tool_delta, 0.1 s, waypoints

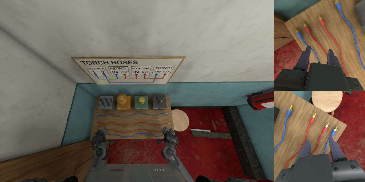R 261 859 -37, 22 96 19, 65 0 -76, 51. L -288 858 -42, -22 96 18, 63 0 78, 47. Base. Head 0 69. Camera 1757, 0 93 36, 100 0 0

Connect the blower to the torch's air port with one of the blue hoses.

R500517514492501525476 L507474516508501475482 B500500500 E497500
